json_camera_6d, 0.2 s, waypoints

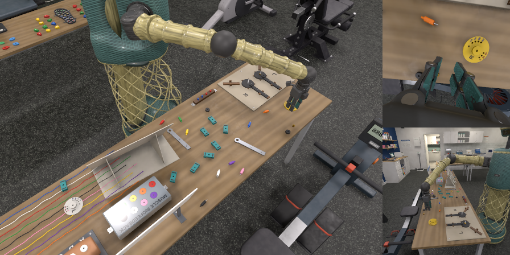R 582 -127 1518, -1 60 80, 86 -40 31, 30. Base. Camera 1232, 0 -61 -79
{"arm": {"position": [0.582, -0.127, 1.518], "rotation": [-0.509, -0.691, 0.512, 0.861, -0.401, 0.314], "gripper": 0.030}, "base": [0.000, 0.000, 0.000]}

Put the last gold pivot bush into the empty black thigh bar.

{"arm": {"position": [0.596, -0.091, 1.499], "rotation": [-0.494, -0.692, 0.527, 0.869, -0.391, 0.302], "gripper": 0.030}, "base": [0.000, 0.000, 0.000]}
